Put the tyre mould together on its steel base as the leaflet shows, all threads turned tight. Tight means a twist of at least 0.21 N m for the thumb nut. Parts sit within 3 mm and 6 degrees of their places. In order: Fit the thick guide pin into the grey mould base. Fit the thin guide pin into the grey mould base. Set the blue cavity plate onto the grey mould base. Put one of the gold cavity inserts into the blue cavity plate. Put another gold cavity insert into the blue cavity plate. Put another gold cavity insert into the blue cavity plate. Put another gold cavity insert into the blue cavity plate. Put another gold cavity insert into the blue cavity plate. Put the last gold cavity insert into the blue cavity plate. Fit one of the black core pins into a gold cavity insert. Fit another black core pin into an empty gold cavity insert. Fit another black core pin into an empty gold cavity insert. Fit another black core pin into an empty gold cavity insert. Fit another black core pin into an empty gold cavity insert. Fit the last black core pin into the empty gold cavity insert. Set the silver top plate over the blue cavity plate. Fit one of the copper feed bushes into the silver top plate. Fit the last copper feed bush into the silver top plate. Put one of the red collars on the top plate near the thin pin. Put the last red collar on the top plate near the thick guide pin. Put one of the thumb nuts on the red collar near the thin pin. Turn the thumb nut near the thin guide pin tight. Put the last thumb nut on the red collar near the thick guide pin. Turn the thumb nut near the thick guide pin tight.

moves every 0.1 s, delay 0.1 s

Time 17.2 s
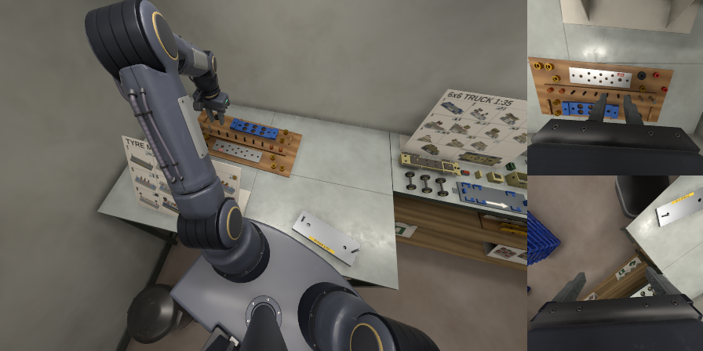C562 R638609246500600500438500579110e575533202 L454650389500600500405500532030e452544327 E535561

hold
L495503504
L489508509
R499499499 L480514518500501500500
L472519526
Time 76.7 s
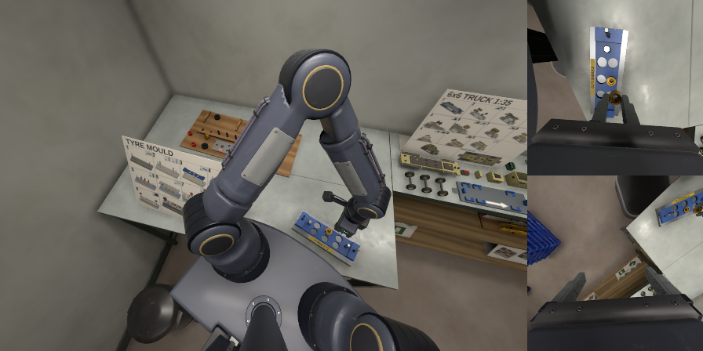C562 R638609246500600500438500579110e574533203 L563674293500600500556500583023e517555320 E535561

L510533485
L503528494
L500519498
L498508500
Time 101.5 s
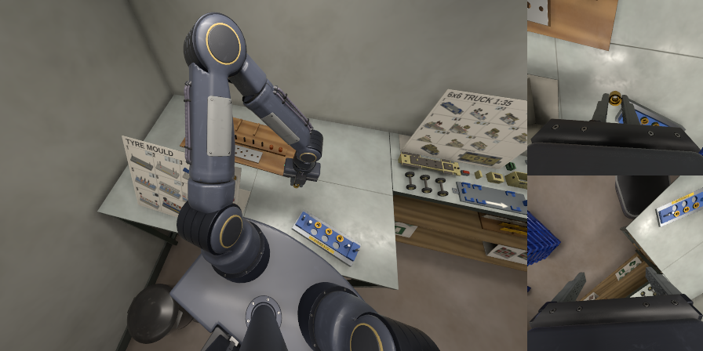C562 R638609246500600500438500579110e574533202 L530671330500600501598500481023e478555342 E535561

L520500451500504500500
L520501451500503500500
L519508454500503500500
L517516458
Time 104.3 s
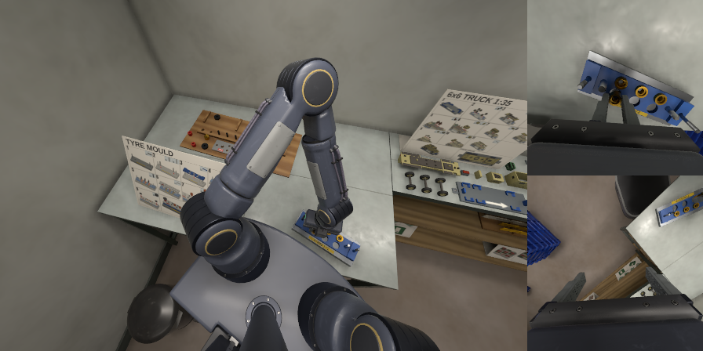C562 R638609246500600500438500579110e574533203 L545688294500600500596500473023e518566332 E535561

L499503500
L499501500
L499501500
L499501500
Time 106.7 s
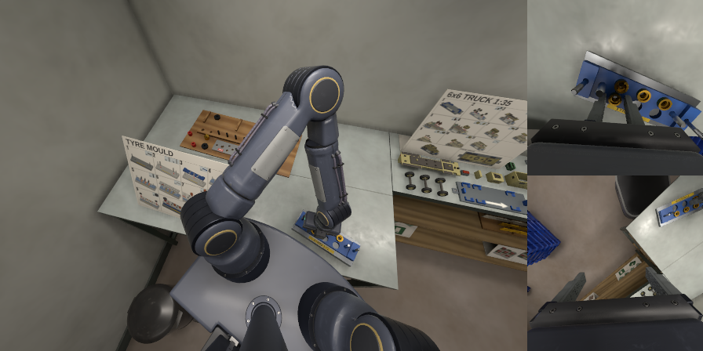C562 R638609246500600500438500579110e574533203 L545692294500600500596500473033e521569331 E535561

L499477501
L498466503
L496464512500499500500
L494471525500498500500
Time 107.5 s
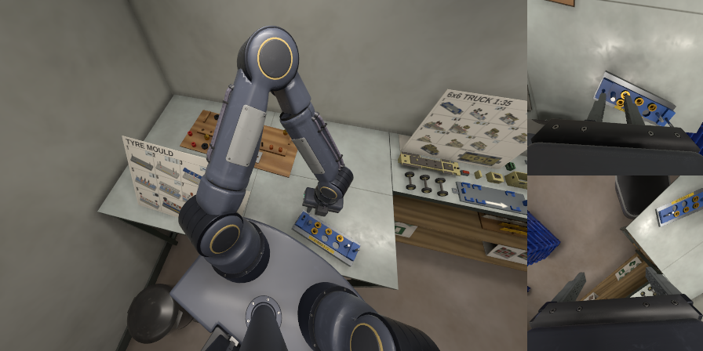C562 R638609246500600500438500579110e574533203 L543673310500600500598500480033e497557338 E535561

L490499551500487500500
L490499553500486500500
L491499553500486500500
L491500551501486500500
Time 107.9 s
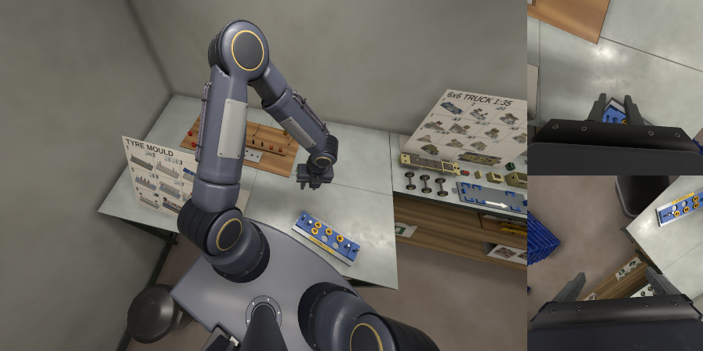C562 R638609246500600500438500579110e574533202 L539673333500600500600500499033e485558343 E535561

L491500551501485500500
L491499551500485500500
L490499553500484500500
L491500551501485500500e490514511
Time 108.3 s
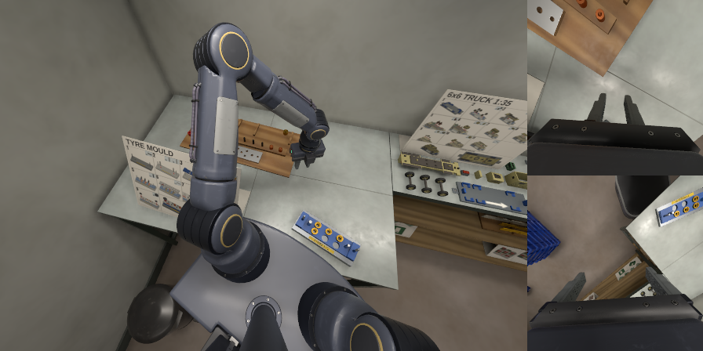C562 R638609246500600500438500579110e574533202 L535673356500600500598500522033e478562347 E535561

L491500551501485500500
L491499551500486500500
L491499552500486500500
L491499551501487500500
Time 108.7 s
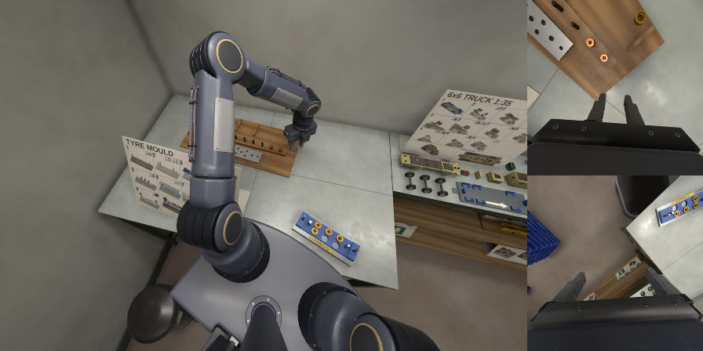C562 R638609246500600500438500579110e574533202 L532673378500600500590500543033e474568352 E535561

L491500551501488500500
L491501551501489500500
L491505547501491500500
L493511542501493500500
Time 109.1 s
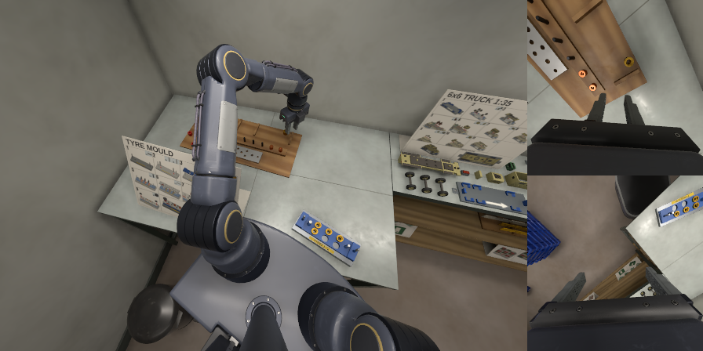C562 R638609246500600500438500579110e574533202 L528673401500600500581500559033e475577357 E535561

L495515530
L497515515
L499510505
hold
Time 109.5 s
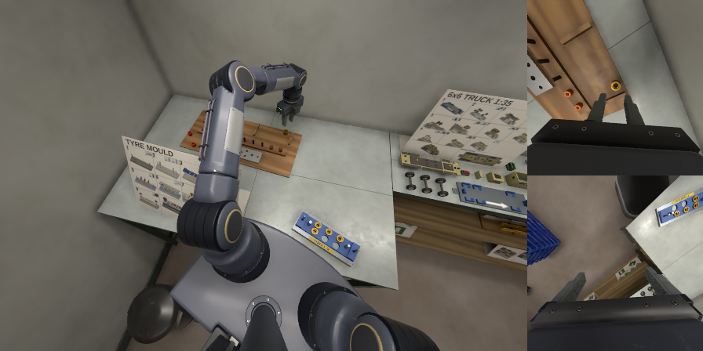C562 R638609246500600500438500579110e574533202 L526679414500600500577500564033e479588360 E535561

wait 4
L500499499
hold
hold
hold
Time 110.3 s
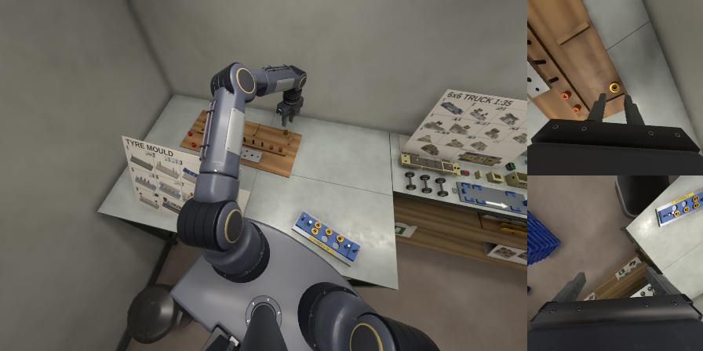C562 R638609246500600500438500579110e574533202 L526680415500600501577500564033e479589361 E535561

L500504499
L499509499
L499518500
L499524500500499500500
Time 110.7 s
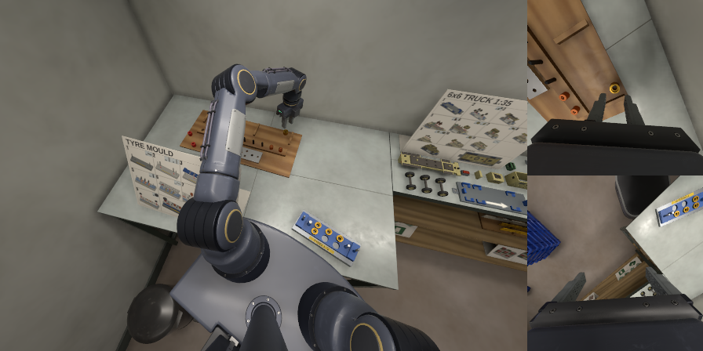C562 R638609246500600500438500579110e574533202 L526683415500600501577500564033e479590361 E535561

L499524500
L499520500
L499514499
L499508499
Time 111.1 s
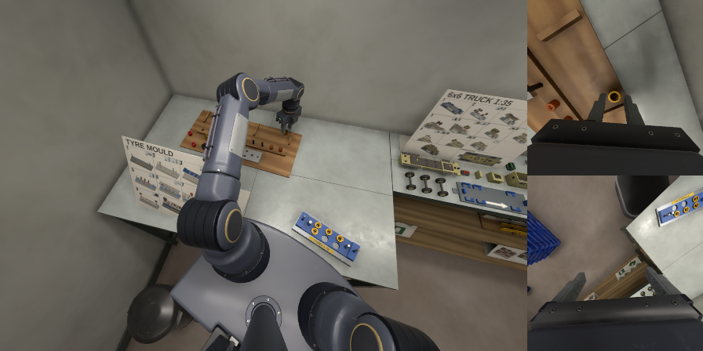C562 R638609246500600500438500579110e574533202 L526693415500600500577500564033e481597362 E535561

L499503499
hold
hold
L500499499500500499467
hold
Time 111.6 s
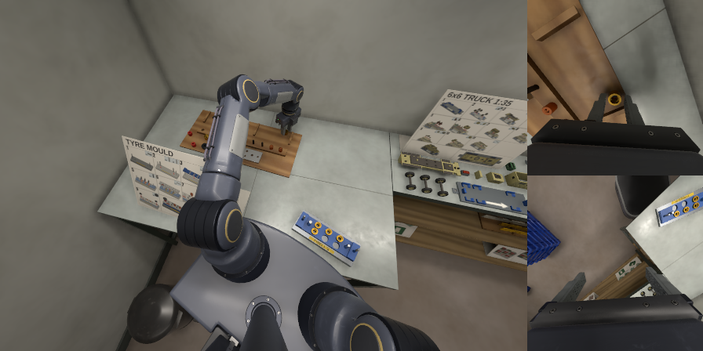C562 R638609246500600500438500579110e574533202 L526695415500600500577500564033e481598362 E535561

hold
hold
hold
hold
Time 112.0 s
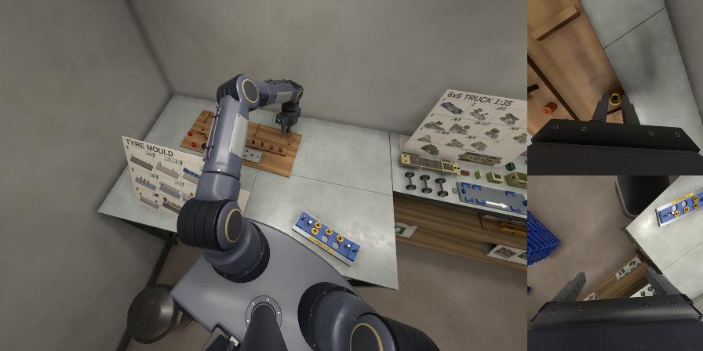C562 R638609246500600500438500579110e574533202 L526695415500600500577499564022e481598363 E535561

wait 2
L499492500
L500482499
L501468495
L501458490500501500500
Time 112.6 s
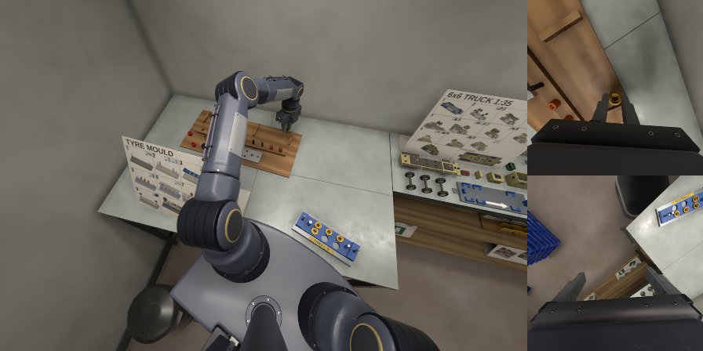C562 R638609246500600500438500579110e574533202 L526690415500600500577499564022e480595362 E535561

L503455480500503500500
L506461468499505500500e489465489
L509474457499509501500
L510487450499512501500
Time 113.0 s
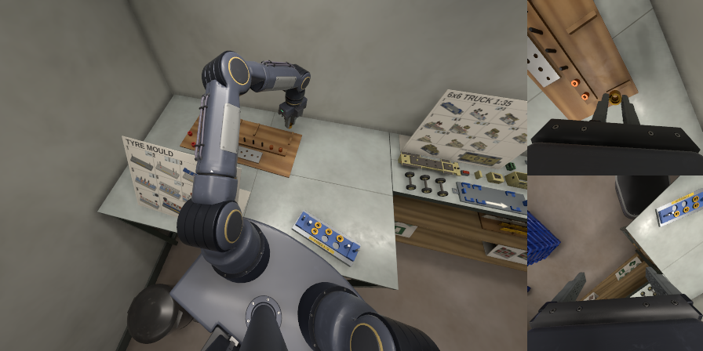C562 R638609246500600500438500579110e574533202 L528672405501600500580499560022e476580358 E535561

L511495447500515500500
L511498446500515499500
L511499446499516500500
L512499446499517500500
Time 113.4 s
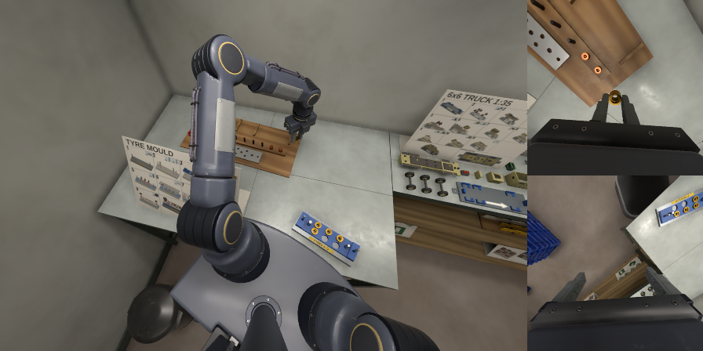C562 R638609246500600500438500579110e574533202 L533671381500600501591499541022e475569353 E535561

L512499447500518500500
L511499446500518500500
L511499447499518500500
L511499447499518500500
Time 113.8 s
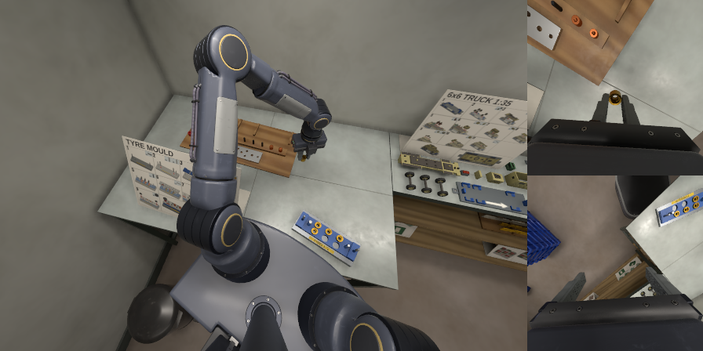C562 R638609246500600500438500579110e574533202 L538671358500600500599500515022e478563348 E535561

L511499446500519500500e514496494
L511499447500518500500
L511500446500518500500
L511499446500517500500
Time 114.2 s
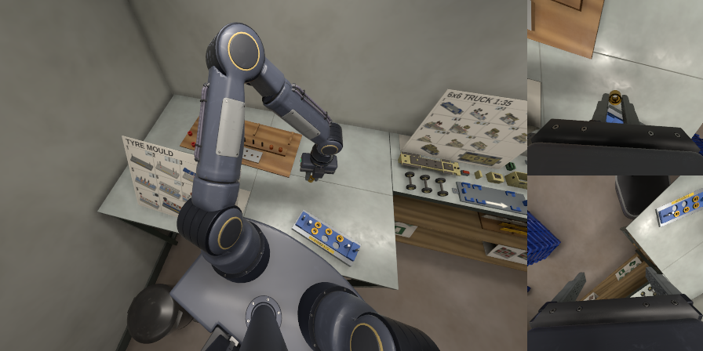C562 R638609246500600500438500579110e574533202 L544670335500600500599500487022e484560345 E535561

L511499446499517500500
L511499446499517500500
L511500448500515499500
L511502446500514499500
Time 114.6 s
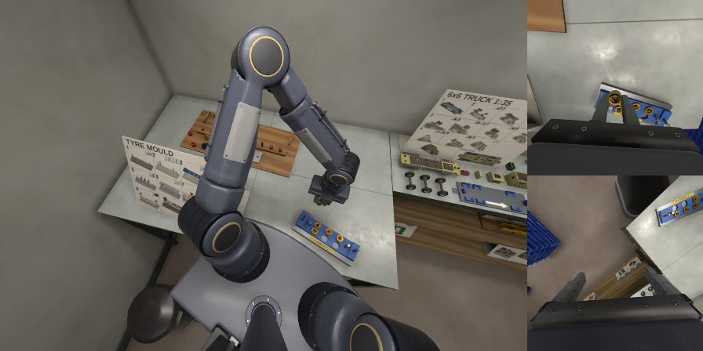C562 R638609246500600500438500579110e574533202 L549670312500600500592500462022e496559340 E535561

L510508449500512500500
L509516456499510500500
L507526468
L504534480500502500500
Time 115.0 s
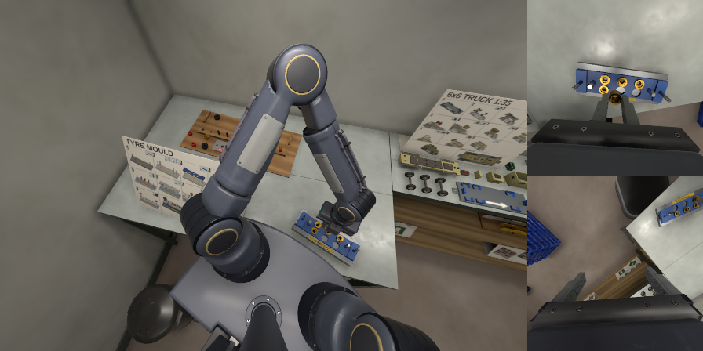C562 R638609246500600500438500579110e574533203 L553676291500600500585500447022e512562333 E535561

L501529490
L499520497
L499509500
L499502500
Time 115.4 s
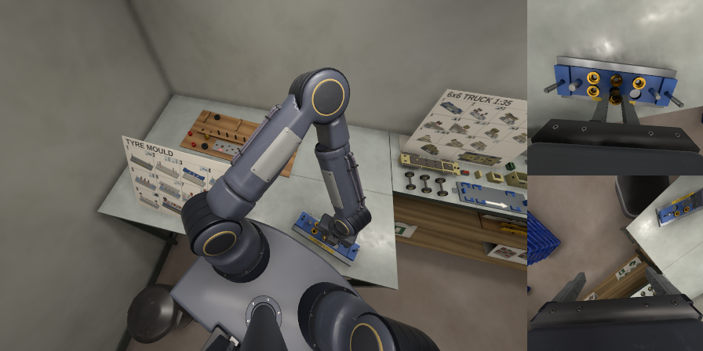C562 R638609246500600500438500579110e574533203 L554687288500600500584500446022e523569329 E535561

hold
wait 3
L498500501
hold
hold
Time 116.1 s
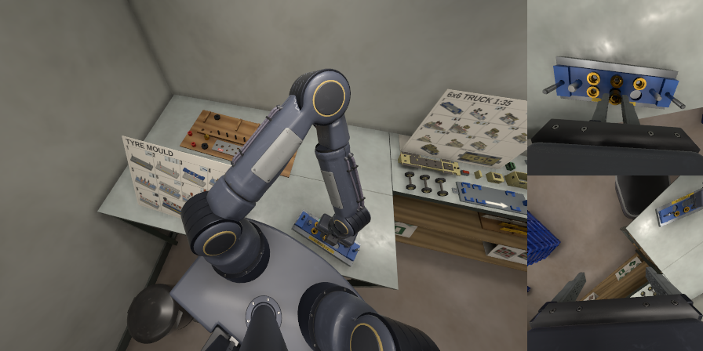C562 R638609246500600500438500579110e574533203 L554687288500600500584500447022e524569329 E535561

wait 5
L499501500
L499503500
L499503500
L499502500
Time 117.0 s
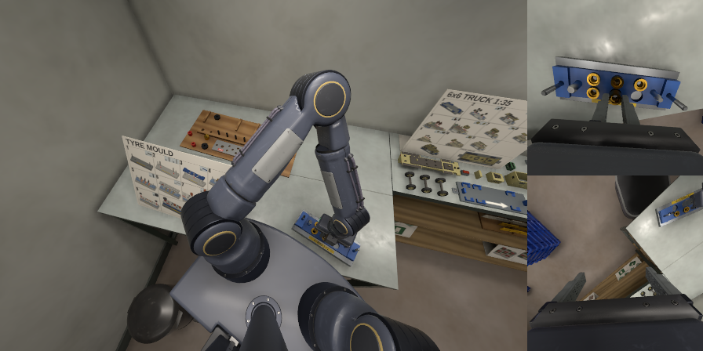C562 R638609246500600500438500579110e574533203 L554688288500600500585500447022e524570329 E535561

hold
L499501499
hold
L499501500
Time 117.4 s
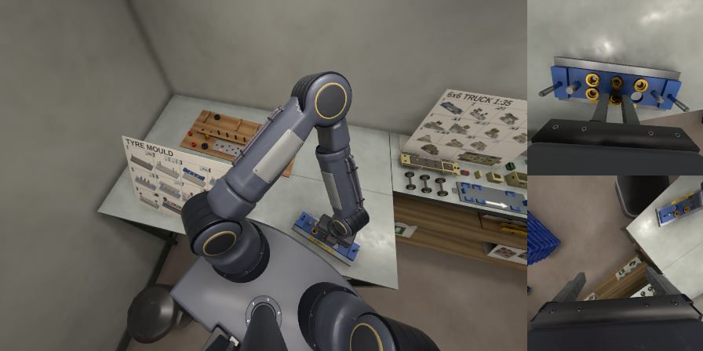C562 R638609246500600500438500579110e574533203 L554689288500600500584500446022e525570328 E535561

hold
L498501500
L498503500
L499505500
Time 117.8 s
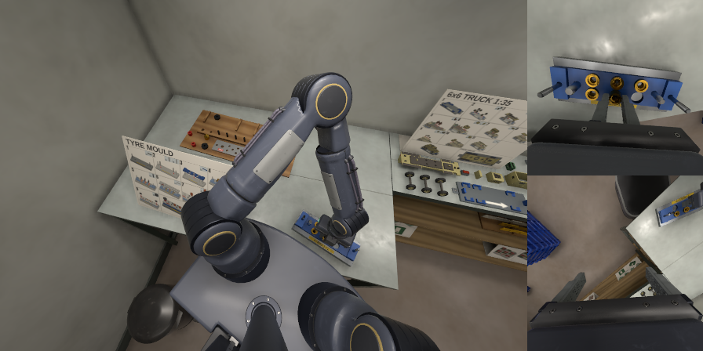C562 R638609246500600500438500579110e574533203 L554690288500600500584500447022e525571328 E535561

L499505500
L499503500
hold
hold
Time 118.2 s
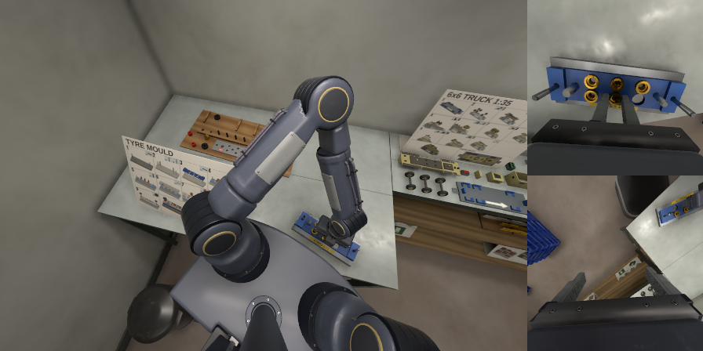C562 R638609246500600500438500579110e574533203 L554692288500600500584500446022e526572328 E535561

L499500500500500499510
hold
hold
hold
L499496499
